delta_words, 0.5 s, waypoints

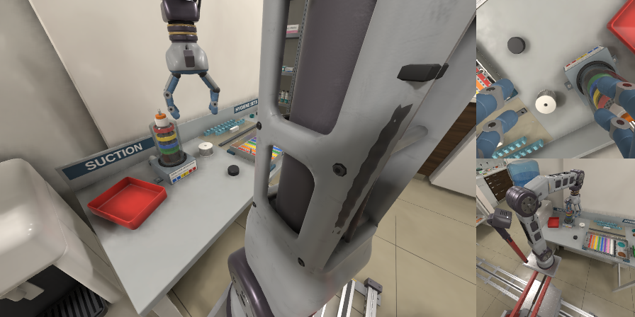R -119 137 436, 0 100 1, -94 0 -34, 82, tips 18 -49 147, 18 49 146, -18 49 146, -18 -49 147. Base. Camera 358, 0 57 82, 100 0 0

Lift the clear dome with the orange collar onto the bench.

R left 91 up 26 away 5 cw 20 open 1t500500500i500500500m500500500r500500500
